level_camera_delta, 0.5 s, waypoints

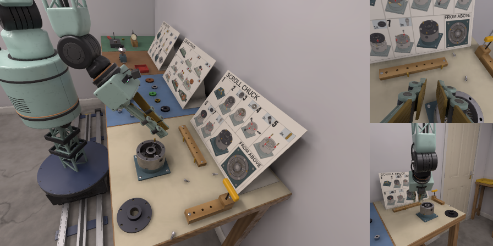R -47 430 497, 66 75 -3, -5 0 -100, 23. Base. Camera 1419, 6 62 78, 100 -9 0

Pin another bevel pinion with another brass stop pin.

R564539559501456501501 B500500500
